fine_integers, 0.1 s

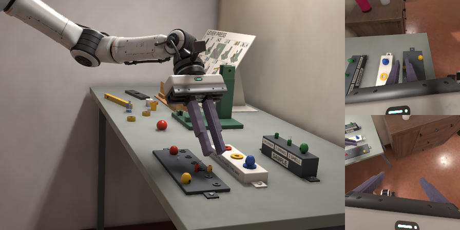R 285 -359 319, 43 -3 -90, -16 -99 -4, 128. L 611 36 61, 30 -59 -75, -89 -45 -1, 20. Base. Camera 530 -786 325, -1 97 -24, 100 2 6
28463,-35909,31903,-30493,2533,-7011,12800,61107,3626,6099,22439,-13867,8546,2000,0,0,0

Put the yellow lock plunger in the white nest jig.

28456,-35907,31883,-30493,2533,-7008,12800,60616,3515,5018,22297,-14302,8153,2000,-21,-3,4
